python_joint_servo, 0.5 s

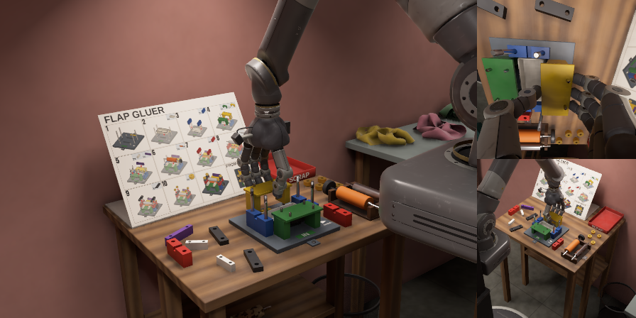R joints 3 41 -2 103 -7 40 -11, 612 -42 94, 3 0 -100, 99 -11 3, 51, tips 0 -39 176, 30 35 178, 0 36 178, -30 36 178. Torso joints 797. Base. Camera -238 735 547, 74 -60 -32, -64 -77 -4
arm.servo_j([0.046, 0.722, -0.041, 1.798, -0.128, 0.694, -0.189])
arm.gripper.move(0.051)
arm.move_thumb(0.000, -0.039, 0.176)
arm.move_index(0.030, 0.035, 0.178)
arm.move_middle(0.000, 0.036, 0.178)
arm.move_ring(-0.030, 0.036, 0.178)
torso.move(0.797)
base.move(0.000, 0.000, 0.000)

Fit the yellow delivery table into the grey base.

arm.servo_j([0.046, 0.733, -0.042, 1.802, -0.121, 0.677, -0.180])
arm.gripper.move(0.036)
arm.move_thumb(0.000, -0.024, 0.172)
arm.move_index(0.030, 0.027, 0.176)
arm.move_middle(0.000, 0.028, 0.176)
arm.move_ring(-0.030, 0.028, 0.176)
